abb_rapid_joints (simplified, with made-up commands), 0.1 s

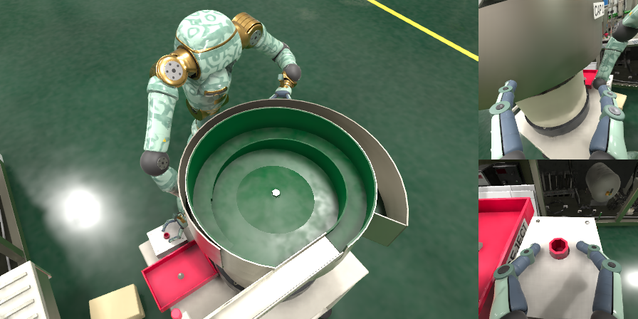R joints 48 48 -108 74 -150 93 72, 252 -428 46, -13 -90 -42, -99 14 1, 38, tips 0 -25 97, 0 24 97. L joints -1 49 -9 143 91 -34 33, 301 57 375, 40 -91 -7, -87 -35 -35, 83, tips 0 50 96, 0 -49 97. Torso joints 350. Camera 768 -566 1119, -43 41 -80, 70 72 -1
T_ROB_R: MoveAbsJ [47.6,47.7,-108.1,73.6,-150.2,93.0,71.8], v10, fine, tool0;
T_ROB_R: g_MoveTo 38.2;
T_ROB_R: Set_thumb [0.0,-24.7,96.7];
T_ROB_R: Set_index [0.0,24.3,96.8];
T_ROB_L: MoveAbsJ [-1.4,48.6,-8.6,142.7,91.4,-33.8,33.0], v10, fine, tool0;
T_ROB_L: g_MoveTo 83.2;
T_ROB_L: Set_thumb [0.0,49.7,96.4];
T_ROB_L: Set_index [0.0,-49.4,96.7];
Set_torso [349.6];

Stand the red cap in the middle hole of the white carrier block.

T_ROB_R: MoveAbsJ [48.0,47.9,-108.0,75.2,-150.1,94.4,72.0], v80, fine, tool0;
T_ROB_R: g_MoveTo 38.6;
T_ROB_R: Set_thumb [0.0,-24.5,96.1];
T_ROB_R: Set_index [0.0,24.9,96.8];
